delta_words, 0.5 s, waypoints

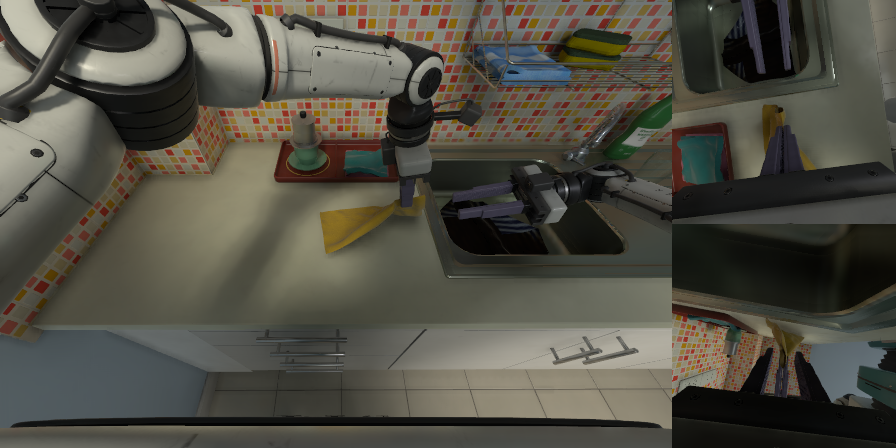R 283 391 380, -96 28 4, -3 4 -100, 40. L 153 370 376, 21 97 10, 0 10 -100, 2. Base. Head 0 50. Camera 470, 0 77 64, 100 0 0

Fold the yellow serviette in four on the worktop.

R left 57 down 19 away 3 tipaway 5 cw 3 tipleft 5 L right 0 open 1 B500500500 E500500
